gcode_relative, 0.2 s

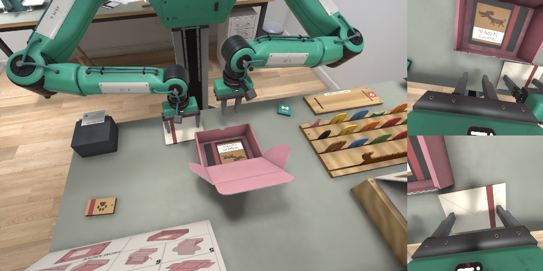R 419 -108 21, 0 0 -100, 5 -100 0, 99. L 438 60 93, 0 0 -100, 0 -100 0, 34. Base. Camera 882 -108 579, -59 10 -80, 19 98 -2

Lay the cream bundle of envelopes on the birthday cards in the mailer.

T1 G91 G1 X1.1 Y-10.0 Z10.0 A0.3 B0.1 C-0.5 S59.0
T2 G91 G1 X-5.0 Y-15.8 Z-13.3 A-0.4 B0.0 C0.0 S34.1
